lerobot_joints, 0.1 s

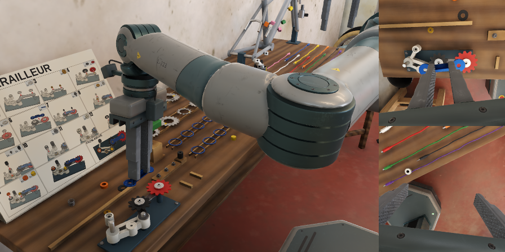R joints 126 95 -96 130 -72 114 -106, 326 -500 1009, 0 0 -100, -56 -83 0, 128. L joints 104 90 -99 109 86 -97 25, 433 619 899, 0 11 -99, 11 -99 -11, 25. Torso joints 608. Base. Camera 3 1075 1323, 49 -74 -46, -83 -56 0
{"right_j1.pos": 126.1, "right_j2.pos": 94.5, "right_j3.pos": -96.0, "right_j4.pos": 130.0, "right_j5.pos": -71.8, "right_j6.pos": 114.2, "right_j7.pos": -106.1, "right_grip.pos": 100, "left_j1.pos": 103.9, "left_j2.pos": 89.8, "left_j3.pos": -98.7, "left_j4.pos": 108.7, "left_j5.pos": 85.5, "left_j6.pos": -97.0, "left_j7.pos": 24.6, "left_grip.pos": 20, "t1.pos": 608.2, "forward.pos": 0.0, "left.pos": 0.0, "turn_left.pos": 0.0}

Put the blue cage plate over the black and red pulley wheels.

{"right_j1.pos": 126.1, "right_j2.pos": 94.5, "right_j3.pos": -96.0, "right_j4.pos": 130.0, "right_j5.pos": -71.8, "right_j6.pos": 114.2, "right_j7.pos": -106.1, "right_grip.pos": 100, "left_j1.pos": 102.7, "left_j2.pos": 90.7, "left_j3.pos": -99.4, "left_j4.pos": 109.2, "left_j5.pos": 87.1, "left_j6.pos": -94.4, "left_j7.pos": 22.0, "left_grip.pos": 16, "t1.pos": 608.2, "forward.pos": 0.0, "left.pos": 0.0, "turn_left.pos": 0.0}
